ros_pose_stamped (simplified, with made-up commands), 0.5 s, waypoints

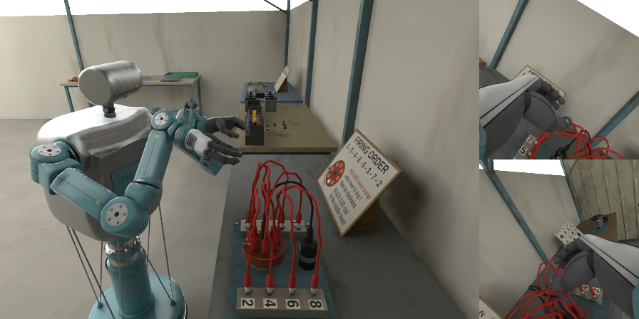R 584 -59 394, 80 46 -39, 51 -86 3, 29, tips 15 25 125, 21 69 126, 4 69 125. L 530 111 390, 86 -47 -20, -49 -87 -8, 29, tips 15 -25 124, 21 -69 126, 4 -68 125. Base. Camera 884 -714 699, -37 84 -41, 92 39 -2
right_pose: {position: {x: 0.5836, y: -0.0592, z: 0.3941}, orientation: {x: -0.802, y: -0.231, z: -0.535, w: 0.134}}
right_gripper: {position: 0.0288}
right_thumb: {thumb_x: 0.0151, thumb_y: 0.0252, thumb_z: 0.1246}
right_index: {index_x: 0.0214, index_y: 0.0691, index_z: 0.1256}
right_middle: {middle_x: 0.0039, middle_y: 0.0689, middle_z: 0.1253}
left_pose: {position: {x: 0.5304, y: 0.1112, z: 0.3900}, orientation: {x: 0.741, y: -0.222, z: 0.620, w: 0.131}}
left_gripper: {position: 0.0289}
left_thumb: {thumb_x: 0.0152, thumb_y: -0.0247, thumb_z: 0.1243}
left_index: {index_x: 0.0214, index_y: -0.0689, index_z: 0.1258}
left_middle: {middle_x: 0.0036, middle_y: -0.0685, middle_z: 0.1249}
base: {forward: 0.0000, left: 0.0000, turn_left: 0.000}

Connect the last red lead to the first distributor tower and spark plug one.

right_pose: {position: {x: 0.5837, y: -0.0592, z: 0.3934}, orientation: {x: -0.801, y: -0.231, z: -0.536, w: 0.134}}
right_thumb: {thumb_x: 0.0158, thumb_y: 0.0258, thumb_z: 0.1247}
right_index: {index_x: 0.0215, index_y: 0.0691, index_z: 0.1256}
right_middle: {middle_x: 0.0039, middle_y: 0.0697, middle_z: 0.1249}
left_pose: {position: {x: 0.5308, y: 0.1112, z: 0.3917}, orientation: {x: 0.740, y: -0.222, z: 0.622, w: 0.131}}
left_gripper: {position: 0.0286}
left_thumb: {thumb_x: 0.0158, thumb_y: -0.0244, thumb_z: 0.1244}
left_middle: {middle_x: 0.0037, middle_y: -0.0676, middle_z: 0.1249}
